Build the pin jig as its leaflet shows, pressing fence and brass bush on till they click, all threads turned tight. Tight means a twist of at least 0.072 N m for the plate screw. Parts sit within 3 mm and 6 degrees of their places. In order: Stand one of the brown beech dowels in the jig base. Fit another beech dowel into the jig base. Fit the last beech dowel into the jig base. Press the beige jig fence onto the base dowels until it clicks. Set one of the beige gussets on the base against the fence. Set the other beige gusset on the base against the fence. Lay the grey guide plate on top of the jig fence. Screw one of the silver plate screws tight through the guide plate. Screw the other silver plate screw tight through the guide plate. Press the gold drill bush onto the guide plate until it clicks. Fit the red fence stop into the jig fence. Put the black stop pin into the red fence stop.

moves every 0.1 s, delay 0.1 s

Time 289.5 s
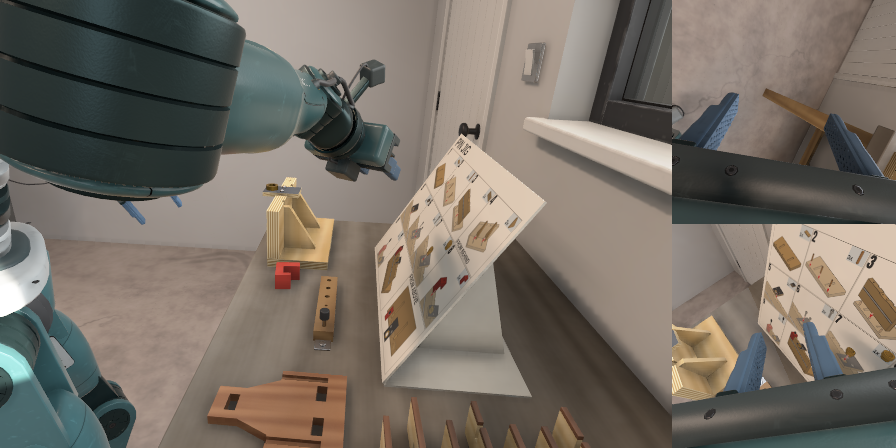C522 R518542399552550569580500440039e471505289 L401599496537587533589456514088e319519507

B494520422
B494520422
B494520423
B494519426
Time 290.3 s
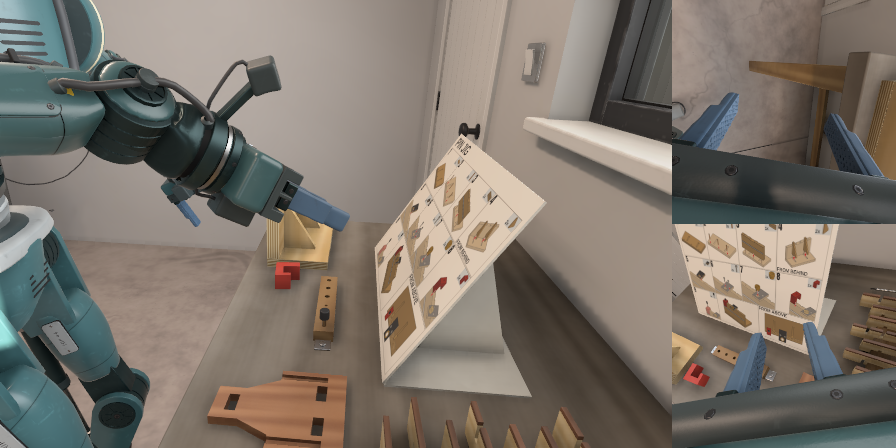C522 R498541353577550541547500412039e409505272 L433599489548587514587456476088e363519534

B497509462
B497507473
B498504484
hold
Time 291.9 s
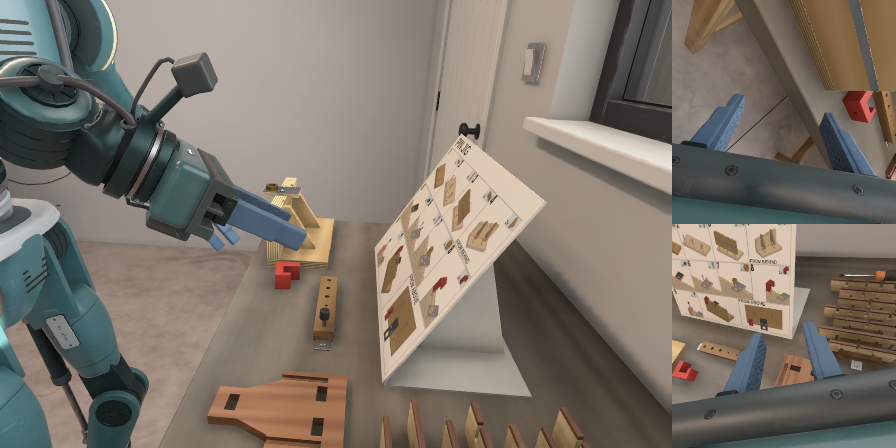C522 R491541344580550533539499408039e395505272 L453595441567574494546452425077e384555513

L534491462522518493500e542520463
L533490466523517494500e543512464
L531490471524515495500e542506467
L527490475523514497500
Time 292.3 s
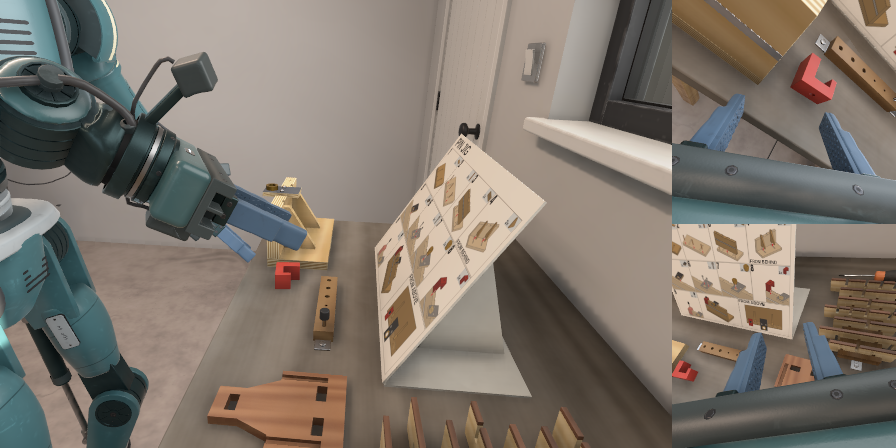C522 R491541344580550533539499408039e395505272 L465591426573569499523474406077e398561500

L522491480519511498500
L516494486514508498500
L509497493508504499500
hold
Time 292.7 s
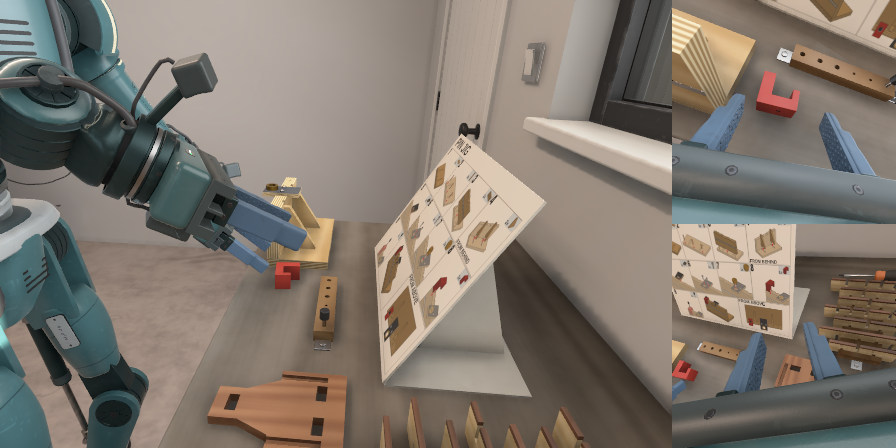C522 R491542344580550533539500408039e395505272 L473588418576564506508499400077e411561488

hold
hold
hold
L504508503500500500492
L509516506499501500489
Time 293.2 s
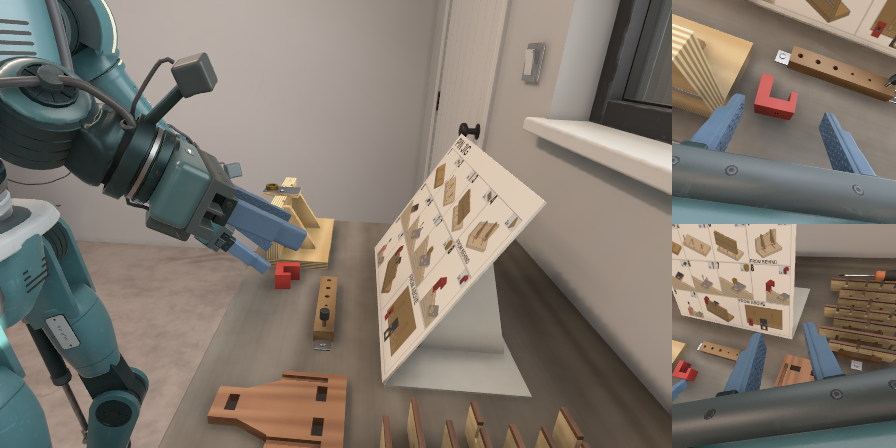C522 R491542344580550533539500408039e395505272 L474588418576564506508500400077e412561487

L513519507
L513517506
L513514504e504497501
L513511503
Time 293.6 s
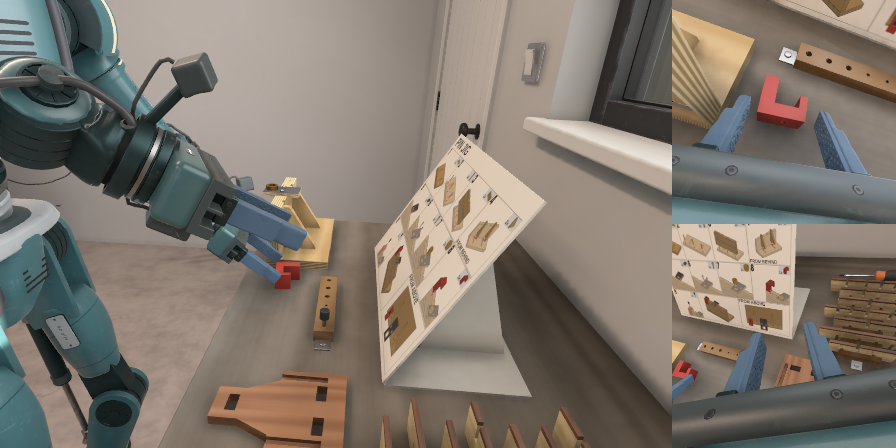C522 R491542344580550533539500408039e395505272 L479596420576564505507499400066e412560489

L508506502
L503502500
hold
hold
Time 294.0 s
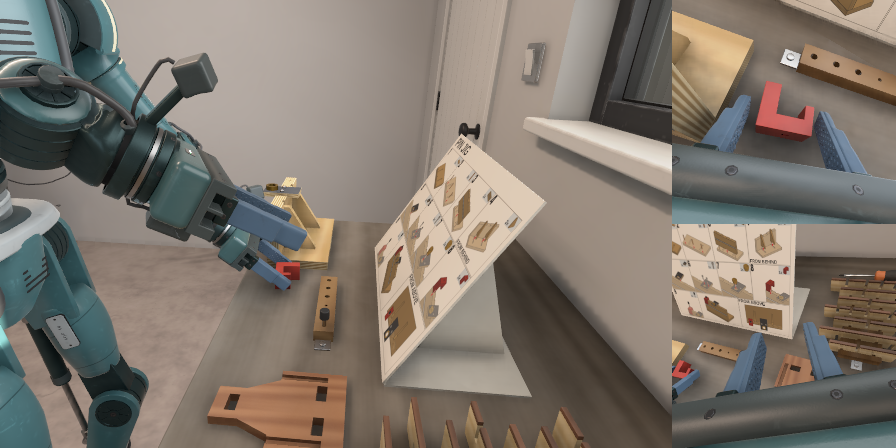C522 R491542344580550533539500408039e395505272 L482598421576564505507499400066e413560489

L500500500500500500460
L499500500500500500460
L499500500500500500460
L500500500500500500460
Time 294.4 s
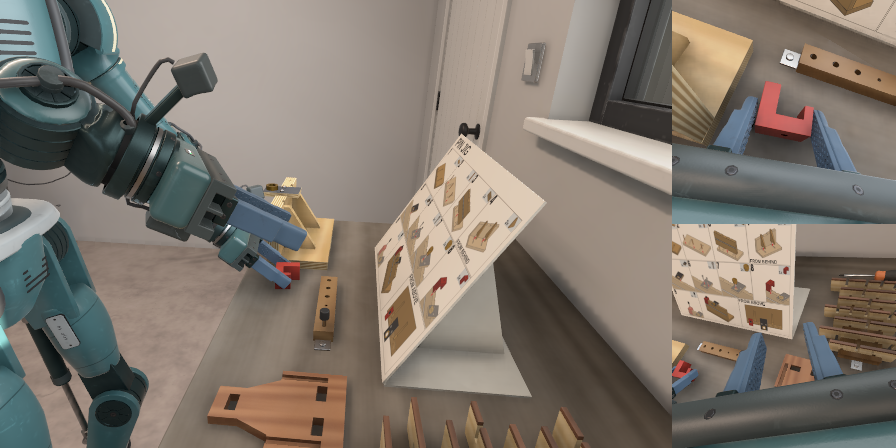C522 R491542344580550533539500408039e395505272 L482598421576564505507499400049e413560489

L500500500500500500490
L500500500500500500490
L500500500500500500490
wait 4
L496489498
L493477497
L491470496
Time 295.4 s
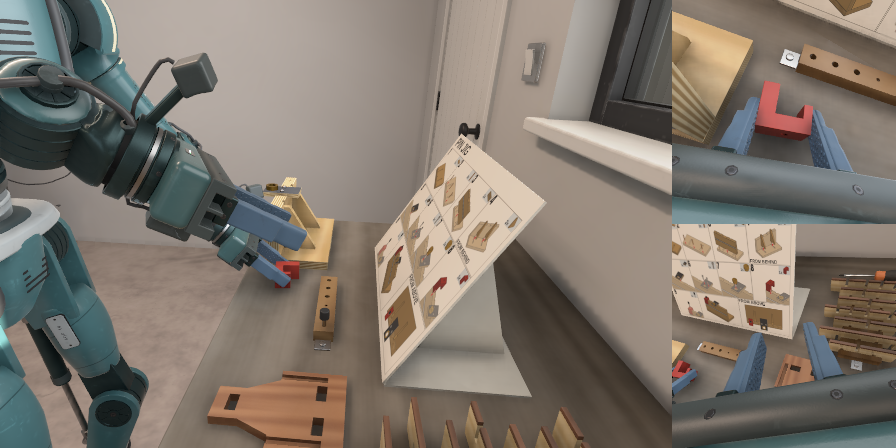C522 R491542344580550533539500408039e395505272 L482597421576564505507499400048e412560489

L490468495e507497499
L490467494e509496497
L490468495e507497496
L493469501495499501500e504497501
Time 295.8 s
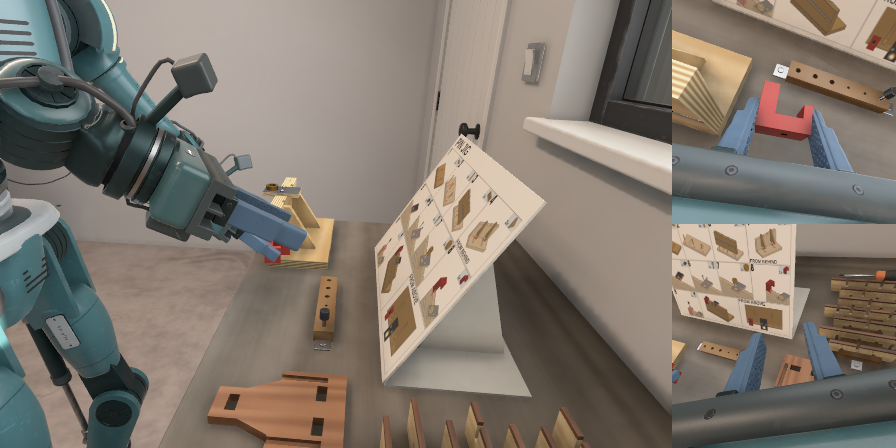C522 R491541344580550533539500408039e395505272 L477581418576564504506499400048e416558488

L497469508489497502500e500496510
L502469518480496503500e492494522
L505469525474495505500e485491532
L504470531471494507500e481489536
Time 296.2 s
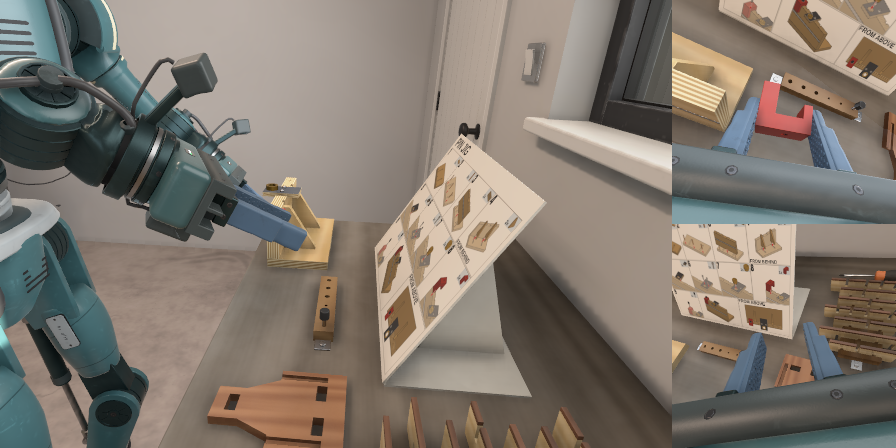C522 R491542344580550533539500408039e395505272 L476567424573568493512478403048e413556497

L502472533471493509500
L500475535473493512500
L499479536475493514500
L497483538476492516500
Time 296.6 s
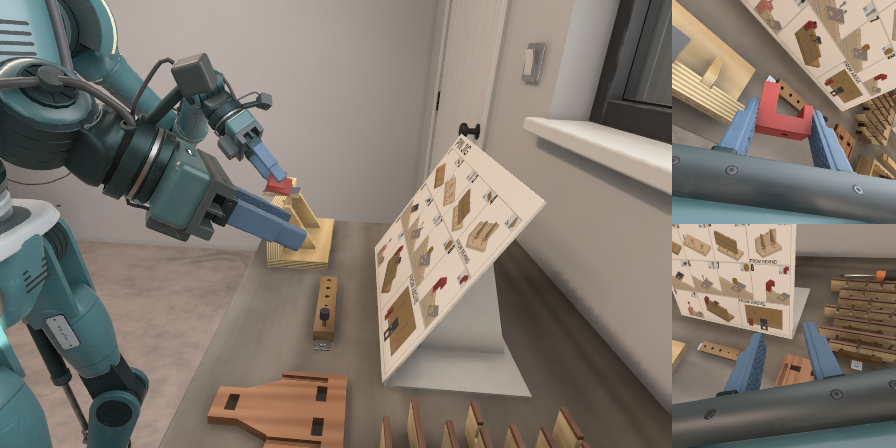C522 R491542344580550533539500408039e395505272 L478556437564572473525447419048e406552508

L496486539477491518500
L495490539478491521500
L494494538480491523500
L494498537483490524500
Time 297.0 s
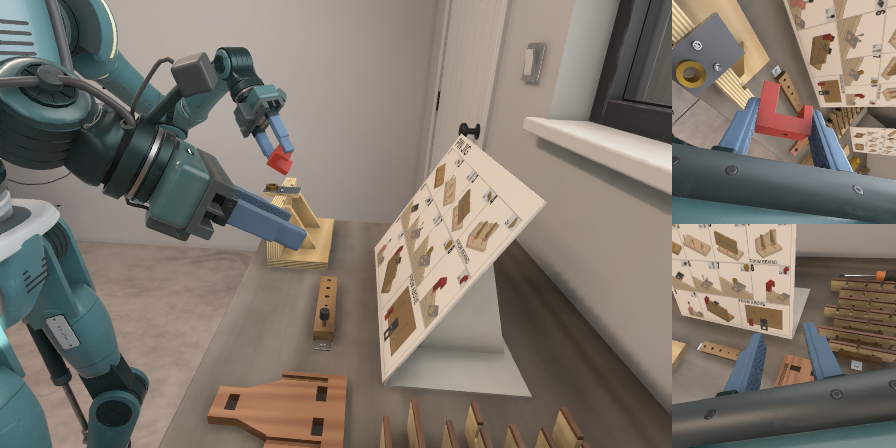C522 R491541344580550533539500408039e395505272 L477549457546575453556434449048e397544521

L494501536486489525500
L495504536488489526500
L496507535489489526500
L498510533491489527500
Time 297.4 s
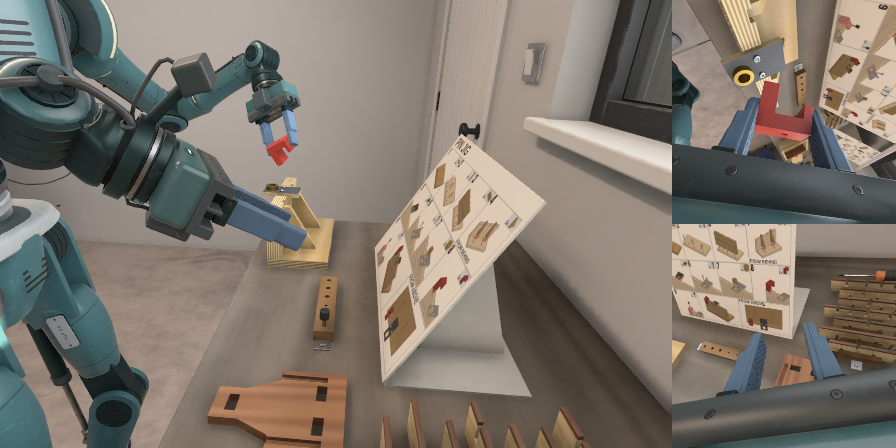C522 R491542344580550533539500408039e395505272 L475550473523578442584454472048e398540524

L499512531494489528500
L500513527496489527500e515485504
L500514523497490523500e512481507
L500517516498493514500e505486506
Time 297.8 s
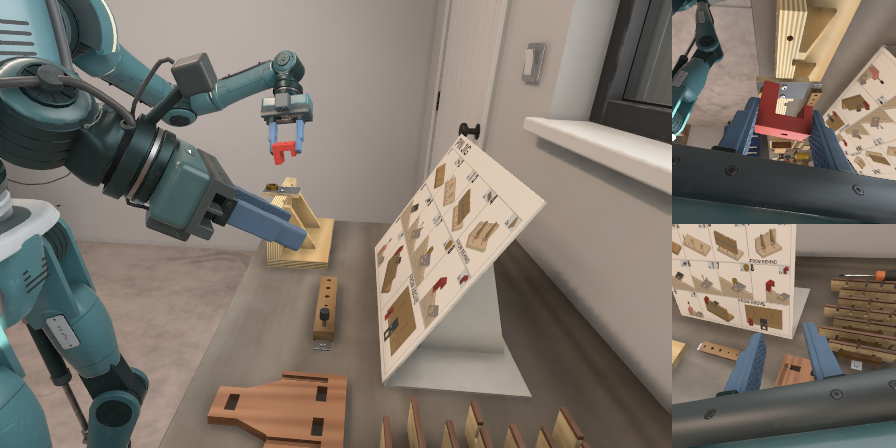C522 R491542344580550533539500408039e395505272 L475556485500578438599491489048e404534525

L500520508499497506500e500496502
L500514502
hold
L500500500
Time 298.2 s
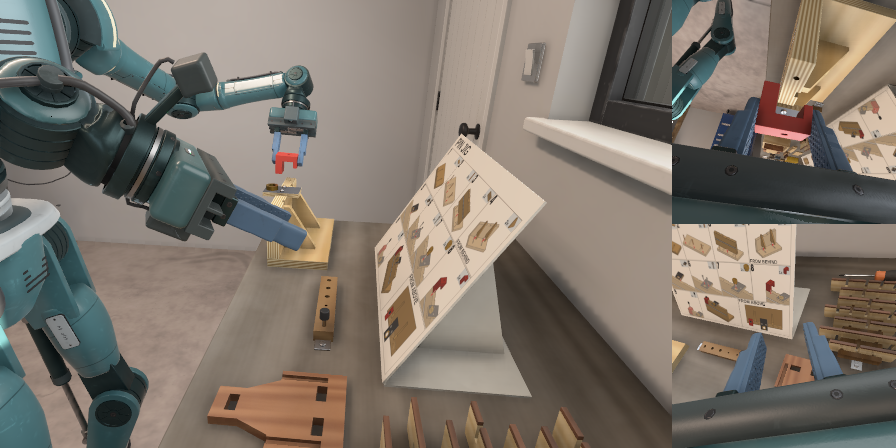C522 R491542344580550533539500408039e395505272 L475562489495577436600500493048e404533525

hold
L500500500
L500505500499499498500
L500510501497498497500
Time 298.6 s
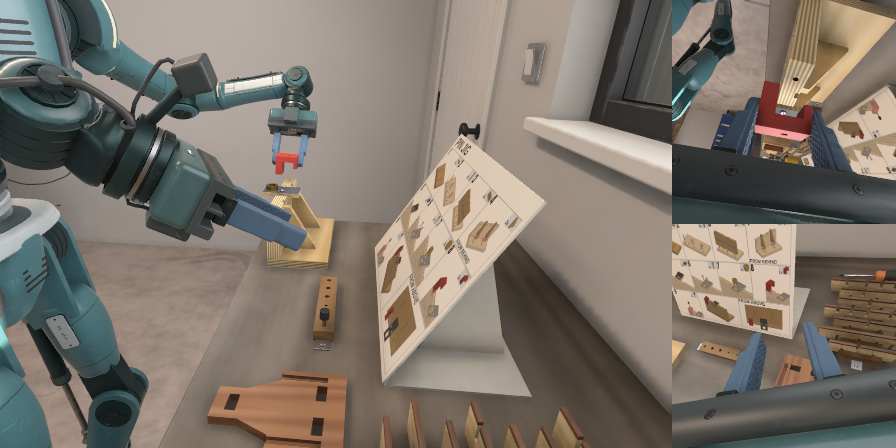C522 R491542344580550533539500408039e395505272 L476563489496577437600500493048e404533525

L501511501
L501511500
L502511499
L502510500
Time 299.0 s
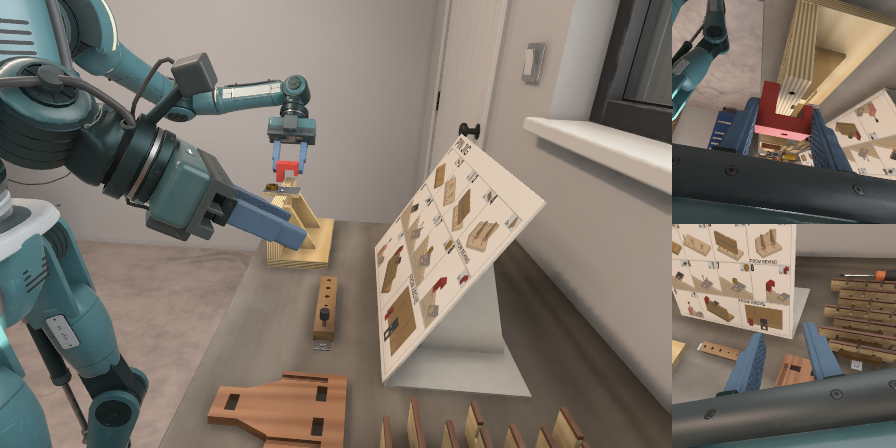C522 R491542344580550533539500408039e395505272 L476568489499576435600497495048e402535525

L502509500
L501509500
L501510500
L500510500
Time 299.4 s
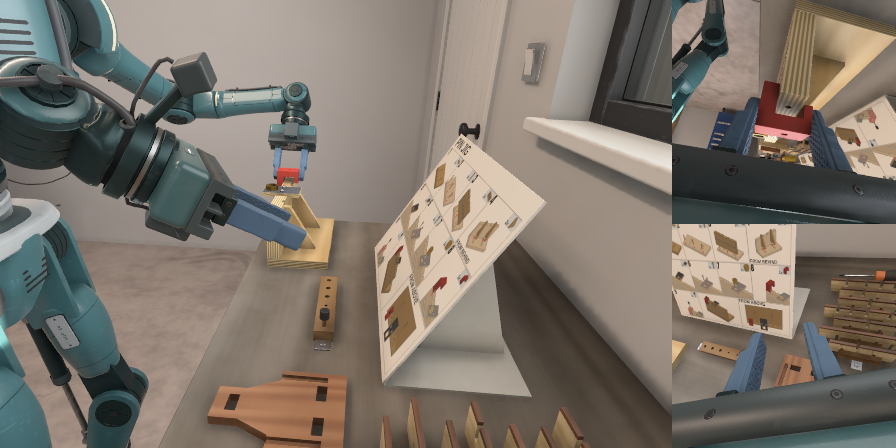C522 R491541344580550533539500408039e395505272 L476572489499576435600498495048e402536524

L500506500
hold
hold
L500500501
hold
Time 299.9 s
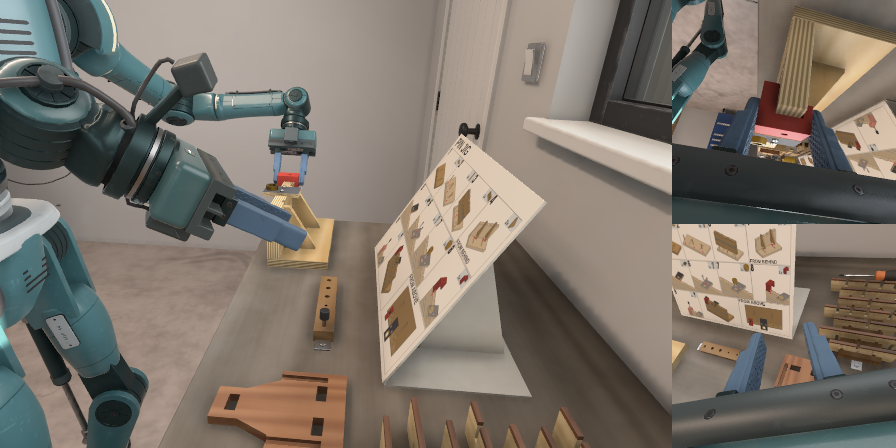C522 R491542344580550533539500408039e395505272 L476574489499576435600497495048e402537524

L499500501
hold
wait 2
L500499500
L500498500500500500517
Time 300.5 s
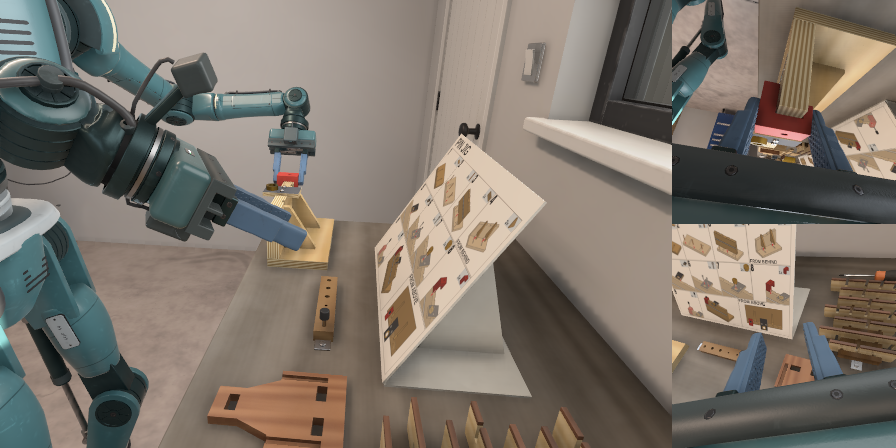C522 R491542344580550533539500408039e395505272 L476574489499576435600497495048e401537524

hold
hold
hold
hold
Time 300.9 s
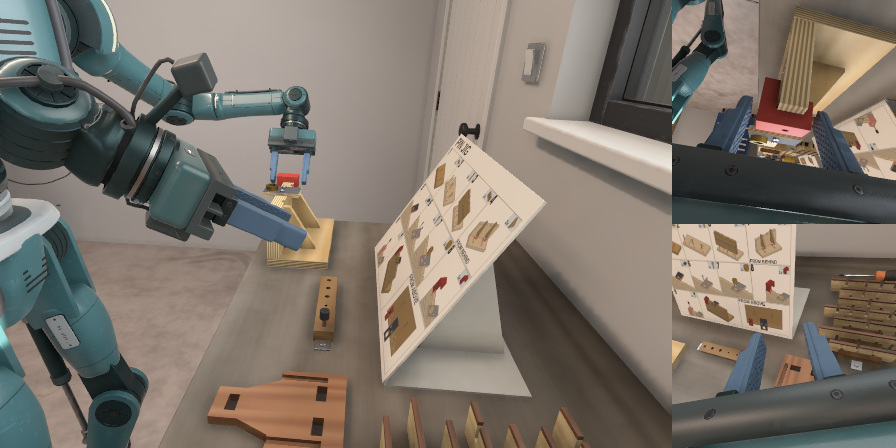C522 R491542344580550533539500408039e395505272 L476573489499576435600497495065e401537524

hold
L500489504
L501477505500501499496
L504473493501505494500
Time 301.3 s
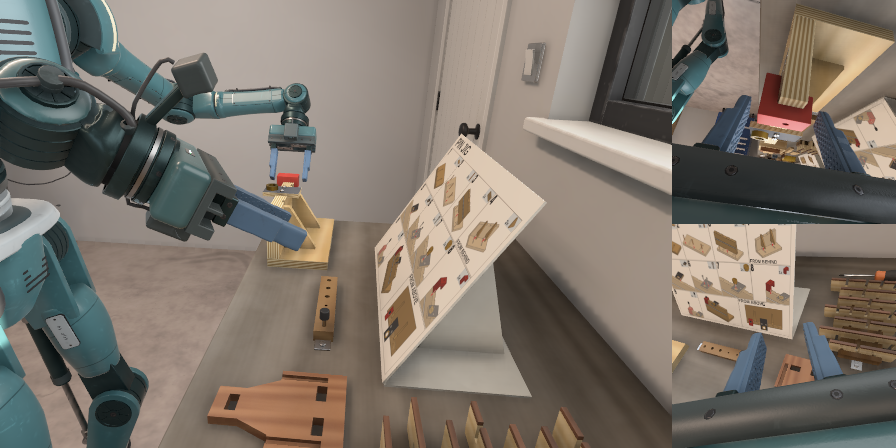C522 R491542344580550533539500408039e395505272 L476570490499576435600497495065e402536524

L507475477503510487493
L511476463504514481500
L514478454505517478494
L515482450506519476500
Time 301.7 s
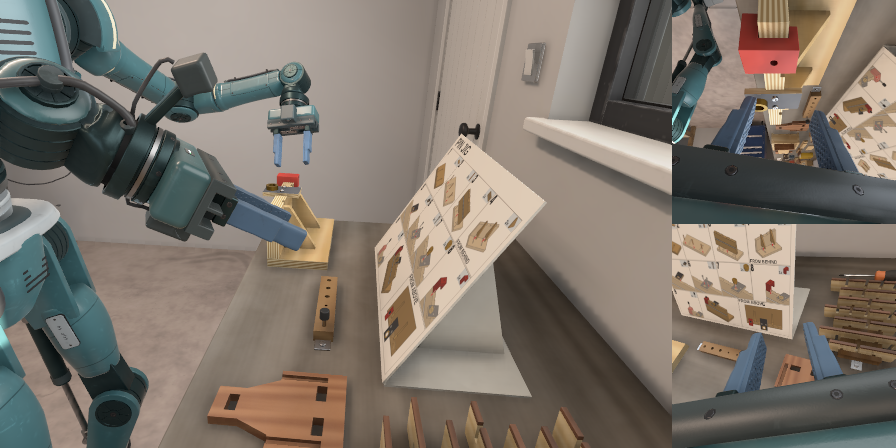C522 R491542344580550533539500408039e395505272 L479559479506578438595476478051e404535524

L515486448507519476494
L515490447508519477500
L516494447508519478494
L516498447509519478500
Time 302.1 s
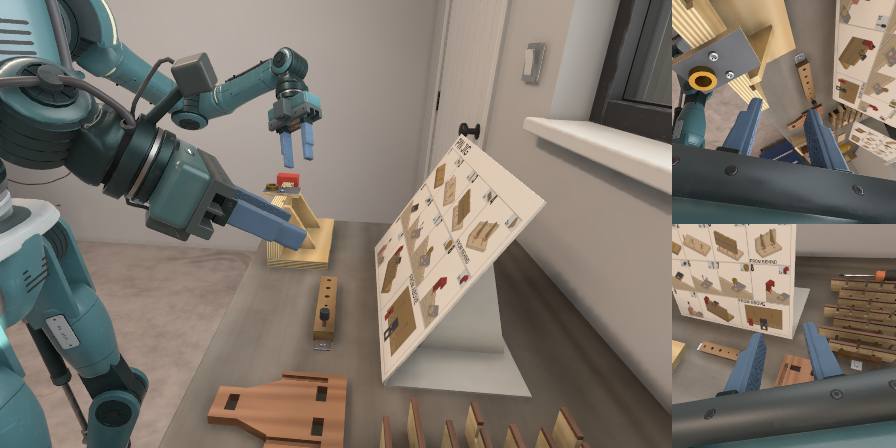C522 R491542344580550533539500408039e395505272 L485553455517580443570449450039e412538518

L516503447510519478494
L515508447511519478500
L515512448512519479495
L515516449513519480500
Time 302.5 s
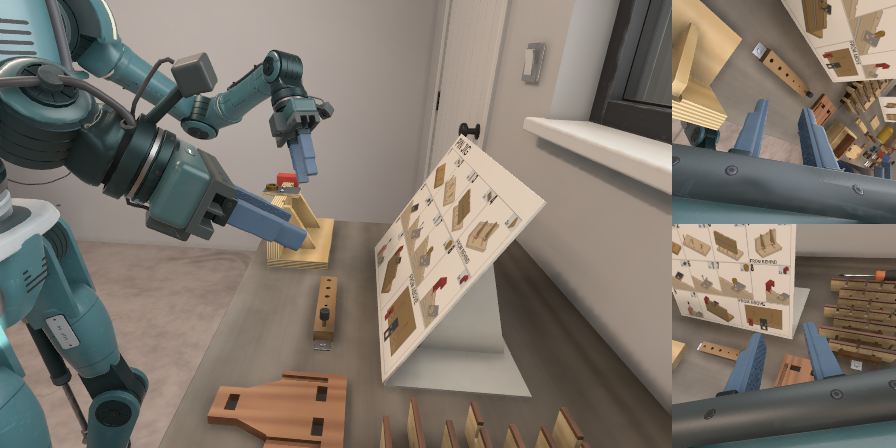C522 R491542344580550533539500408039e395505272 L491555431529581448533441426028e422541507

L515520450514519480500
L515524452515519481500
L514527454515519482500
L514530456516519482500
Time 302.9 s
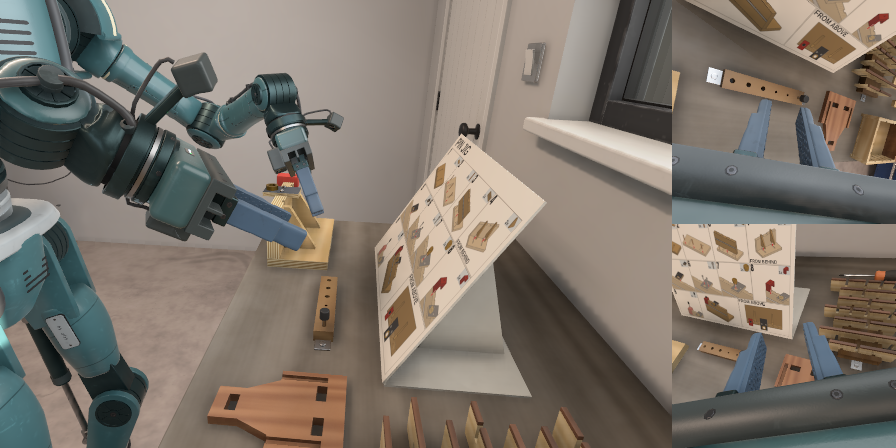C522 R491542344580550533539500408039e395505272 L496564409540580456492455411027e430543493

L514532457517519482500e515499468
L513533460517518484500
L512533464517516486500
L509528471514513488500
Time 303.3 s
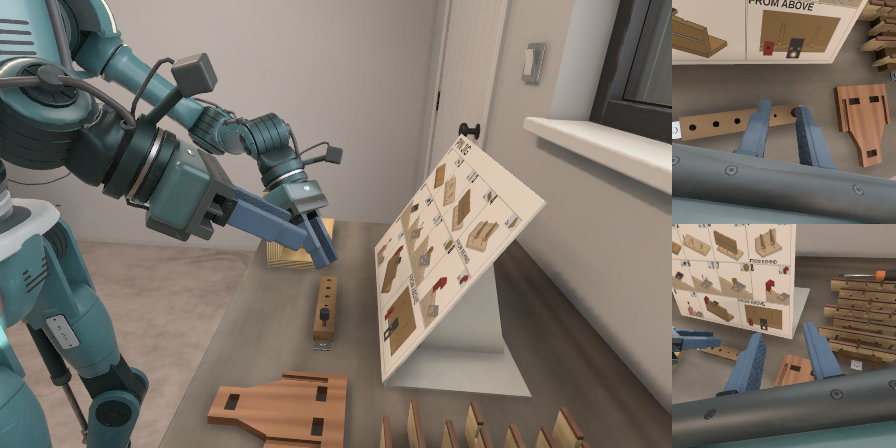C522 R491542344580550533539500408039e395505272 L501579388551578463455488411027e437543474

L506520480510510491500
L504512491505505496500
L502504498502501499500
hold
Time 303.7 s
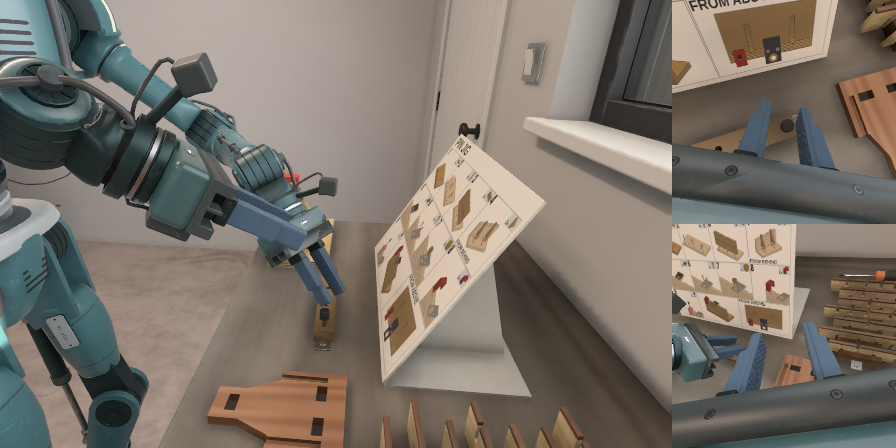C522 R491542344580550533539500408039e395505272 L503585382555577466447501415027e438543468

hold
L494506499499500500500
L491512497498500501500
L494514497
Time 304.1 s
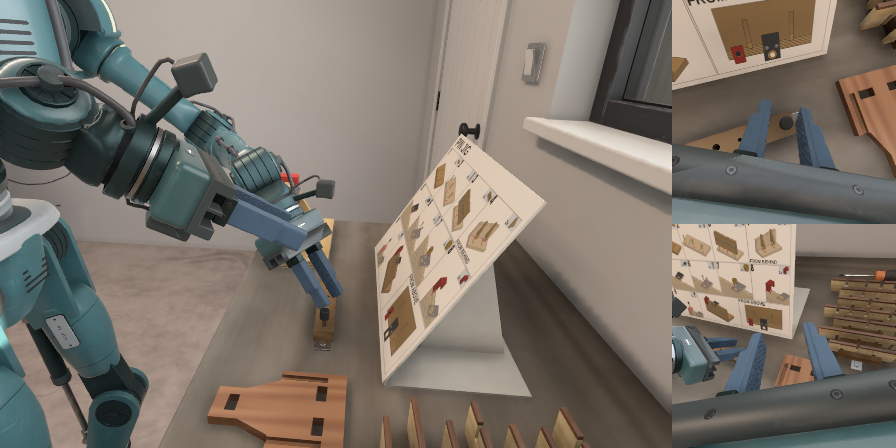C522 R491542344580550533539500408039e395505272 L501587381554576465447500416027e437544468

L499514498
L500509499
hold
hold
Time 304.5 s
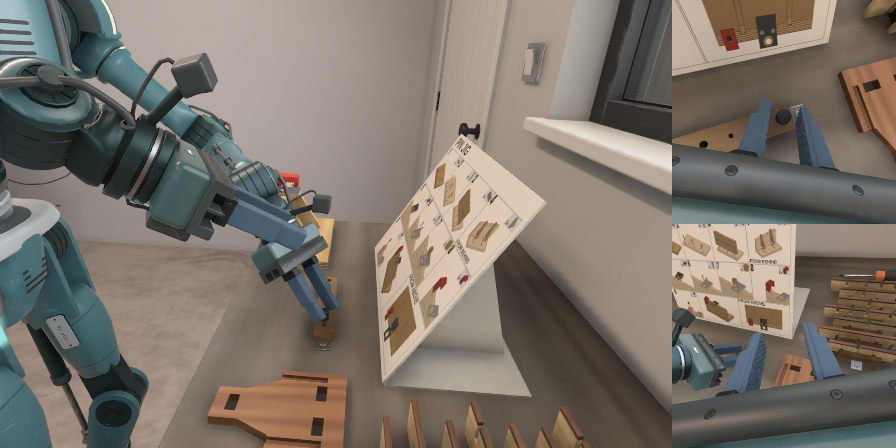C522 R491542344580550533539500408039e395505272 L500591381554576465447499415027e436546467

L500500500500500500473
hold
hold
hold
hold
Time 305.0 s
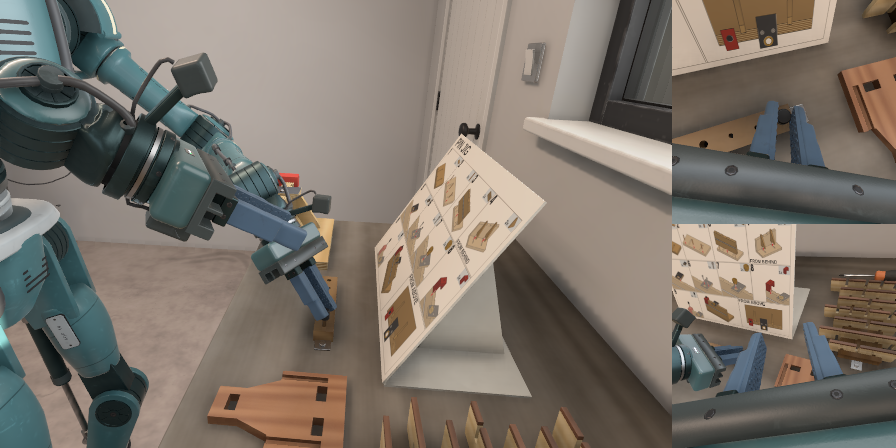C522 R491542344580550533539500408039e395505272 L501591381554576465447499415013e436546467

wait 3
L500487503
L499474507
L495465520e505488525
L491461533
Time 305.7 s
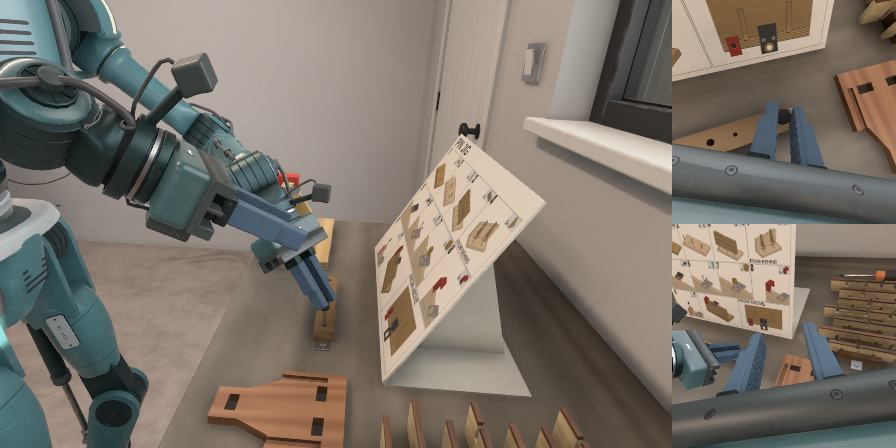C522 R491542344580550533539500408039e395505272 L500586382554576465447499415013e436545469

L489458542
L488458545
L488460547500500500500
L488462549
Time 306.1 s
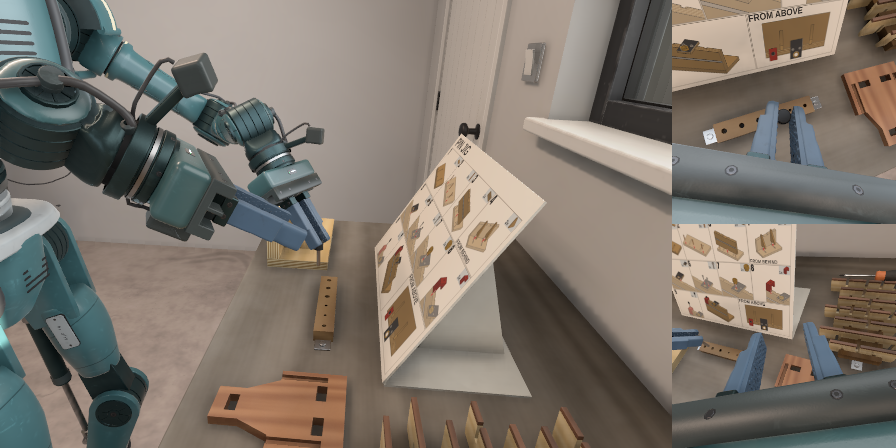C522 R491542344580550533539500408039e395505272 L496565402554576464446499416013e435537492

L487465552e483479547
L486468554e478477548
L485473555
L485478557
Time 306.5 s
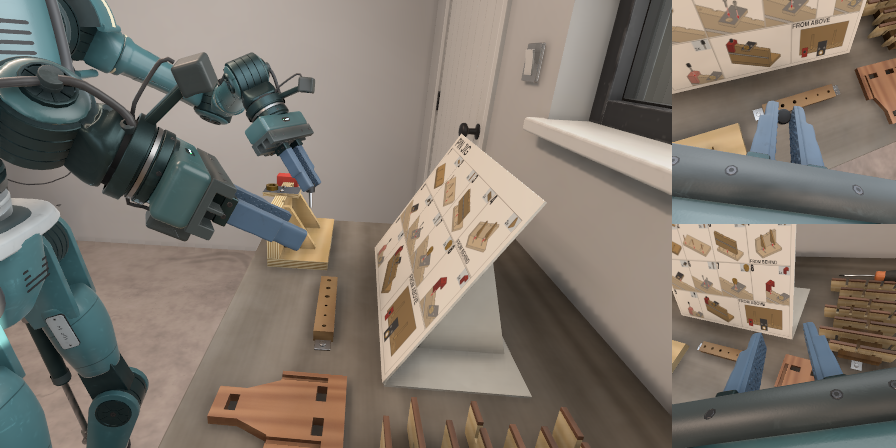C522 R491542344580550533539500408039e395505272 L491551425555576464446499416013e427528512

L485483559499500500500
L484488560499501500500
L484494560
L484501561
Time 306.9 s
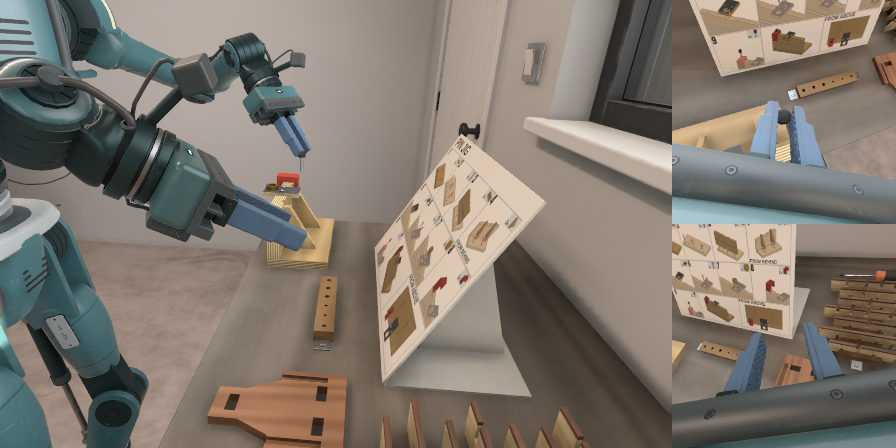C522 R491542344580550533539500408039e395505272 L486544448555575464446499416013e412521526

L484507560500500501500
L484512558
L485516554499500500500
L488518546
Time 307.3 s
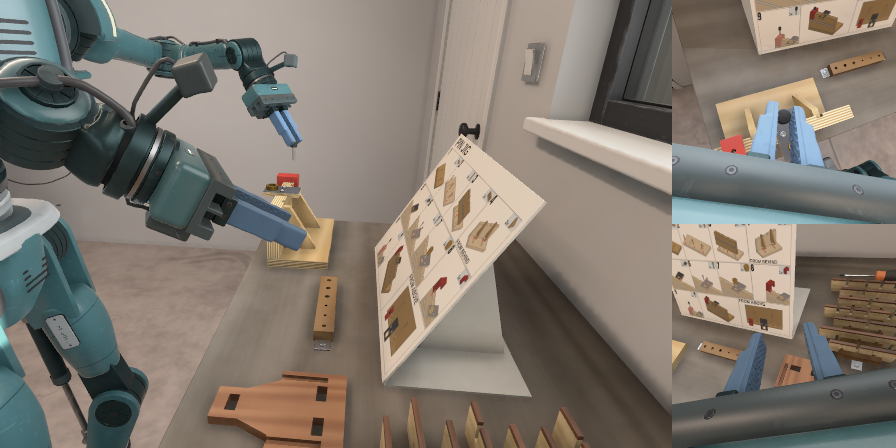C522 R491542344580550533539500408039e395505272 L481547474555575464446499416013e389508538

L492521530500501500500
L496522514
L499514504
L500505501
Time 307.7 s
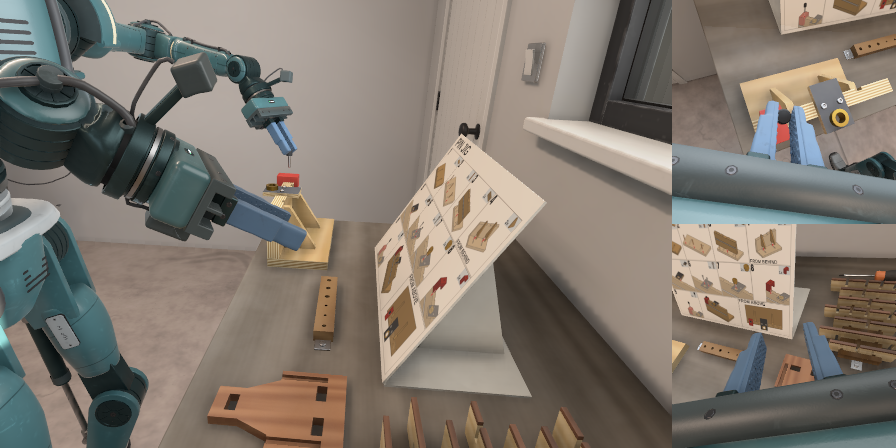C522 R491542344580550533539500408039e395505272 L478555488555575463446498416013e380501540

hold
hold
L501504500504498503500
L502508501508497505500
